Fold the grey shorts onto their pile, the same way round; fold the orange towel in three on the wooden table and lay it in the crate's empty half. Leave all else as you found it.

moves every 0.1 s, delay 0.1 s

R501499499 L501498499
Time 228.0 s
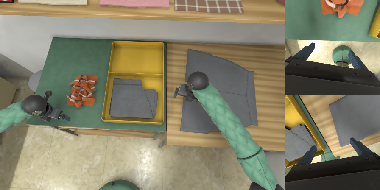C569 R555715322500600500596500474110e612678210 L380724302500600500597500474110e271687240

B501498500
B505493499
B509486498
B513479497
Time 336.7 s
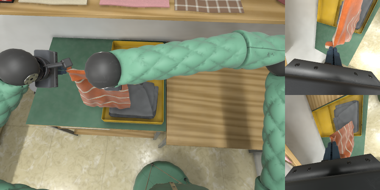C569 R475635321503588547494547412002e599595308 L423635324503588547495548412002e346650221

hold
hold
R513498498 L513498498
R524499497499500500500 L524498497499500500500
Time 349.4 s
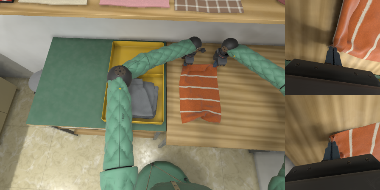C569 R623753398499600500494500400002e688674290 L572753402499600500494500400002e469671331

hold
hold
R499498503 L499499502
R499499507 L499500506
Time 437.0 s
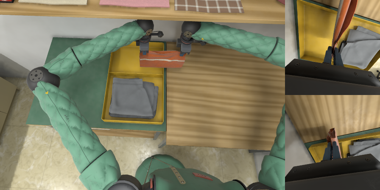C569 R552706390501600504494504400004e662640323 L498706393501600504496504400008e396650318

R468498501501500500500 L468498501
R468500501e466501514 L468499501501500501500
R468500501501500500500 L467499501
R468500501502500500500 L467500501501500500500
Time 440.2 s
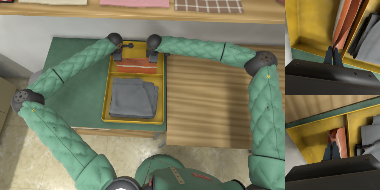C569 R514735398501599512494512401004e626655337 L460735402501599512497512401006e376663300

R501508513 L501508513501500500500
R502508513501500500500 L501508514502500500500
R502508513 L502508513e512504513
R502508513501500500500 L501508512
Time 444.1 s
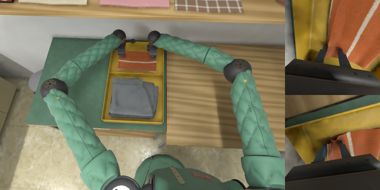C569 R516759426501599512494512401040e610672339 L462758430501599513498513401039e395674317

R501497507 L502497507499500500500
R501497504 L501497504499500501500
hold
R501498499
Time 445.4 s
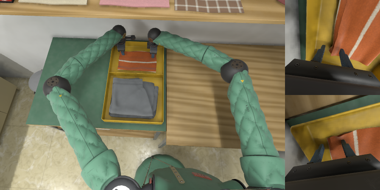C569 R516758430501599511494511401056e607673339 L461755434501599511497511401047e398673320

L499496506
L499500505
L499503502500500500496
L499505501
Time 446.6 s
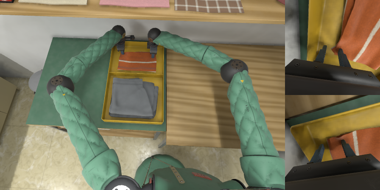C569 R516758430501599511494511401056e607673339 L460759437501599510497510401038e401675321

hold
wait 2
R501495499 L501494499
R501490499499501500500 L501489499501500501503
R501486498 L501484499
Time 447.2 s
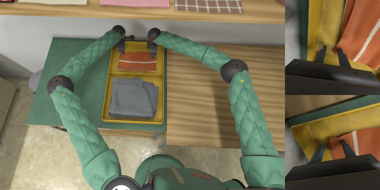C569 R516758430501599511494511401056e607672339 L460759437501599510497510401038e401674321

R501483497500500500503 L501481497500500500509
R501482497 L501480496
R501483496 L500481495500500500507e504495503
R500483494 L500482492
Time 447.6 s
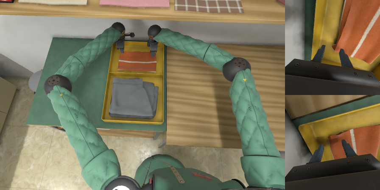C569 R516751430501599510493510401059e608669339 L460752436501599511497511401047e399671320

R500483494500500500503 L500483490
R501486495 L500487491
R501490496 L501490494
R501495497 L501494497
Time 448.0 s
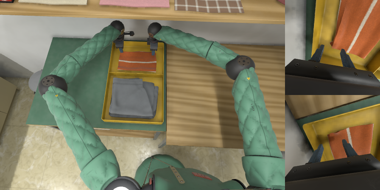C569 R516746428501599510493510401062e610665339 L460746434501599511497511401054e396668318

L501497498500500501503
hold
L501498499
hold
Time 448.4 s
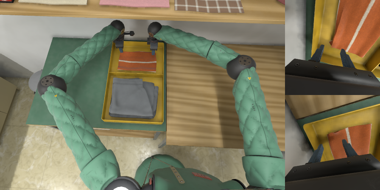C569 R516744427501600510493510401062e611665339 L460744433500599511497511401057e396667318

hold
hold
R503489494500500500503e494497500 L499488494500500500504
R505478489501500500509e502490500 L497478489500500499513
R508468484 L495469483
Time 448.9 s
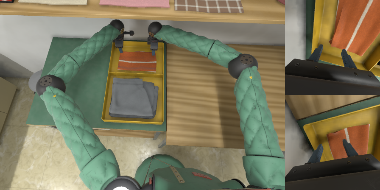C569 R517742426501599510493510401071e612663339 L459741431500599511497511401069e395666317

R510465479501500500507 L493465478500500500508
R513466477501500500500 L490466477501500500500
R515472475501499500506 L490471475501501500507e486492487
R516478474 L489478474e486493487
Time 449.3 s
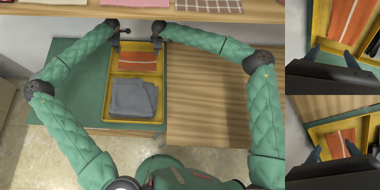C569 R521728417501599513493513401084e622653337 L455728422501599512497512401084e386661310

R519481472500500500507 L487480473500500500506e486495485
R522484470 L485484471e484500482
R524484469500500500506 L483483470500500500507e484498481
R526485468 L482485469e484498480
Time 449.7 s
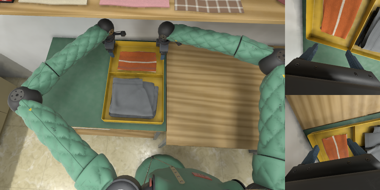C569 R529720404501599514494514401097e636647334 L449720410501599513497513401097e377658300

R528486466500500500507 L481486467500500500506e483499477
R528489465 L481489467
R528491465499500500506 L480490467500500500506
R527492467 L481492468
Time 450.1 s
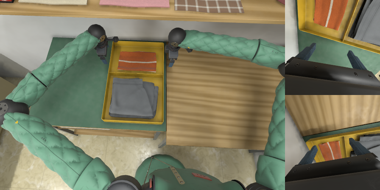C569 R540716391501599514494514401104e652643328 L441716398501599514497514401104e367656287

R527495466e525497488 L481495468
R526496466500500500500 L482496468
R525497466 L483496469
R525498466 L482497468
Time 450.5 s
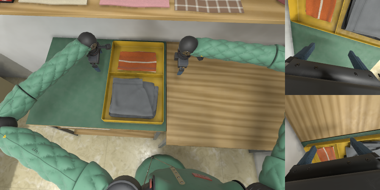C569 R552713375501599515494515401110e667640320 L431713382501599514497514401110e358657273

R525497467 L482497468
R525498466 L482497468
R525498466 L482497468
R525498466e522499483 L482497468
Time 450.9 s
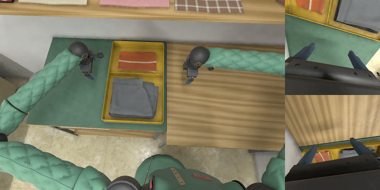C569 R563713360501599515494515401110e679640312 L422713369501599514497514401110e352658258

R525498466 L482498468
R522498469 L485498471
R520499472 L486498475
R515499479 L490498481
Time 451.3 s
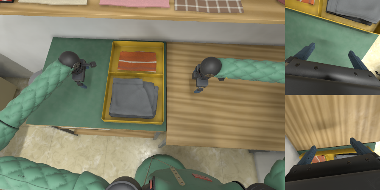C569 R571712347501599515494515401110e691640303 L415712357501599514497514401110e347659242

R511499485 L493499487
R506499492 L496499493
hold
R501499499
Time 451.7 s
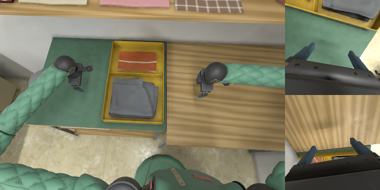C569 R576712340501599514494514401110e696640298 L411712351501599514497514401110e346660235

hold
hold
hold
L501498498
hold
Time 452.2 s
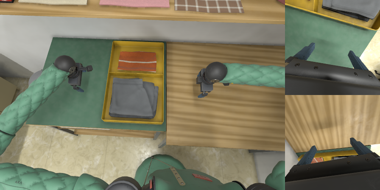C569 R576712340501599514494514401110e696640298 L411712351501599513497513401110e346660235

hold
hold
hold
hold
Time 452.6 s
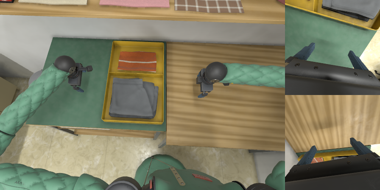C569 R576712340501599514494514401110e696640298 L411712351501599513497513401110e346660235

hold
hold
hold
hold
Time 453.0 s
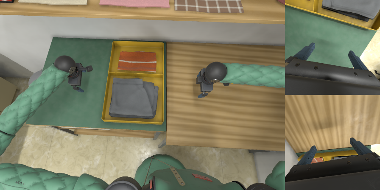C569 R576712340501599514494514401110e696640298 L411712351501599513497513401110e346660235

done
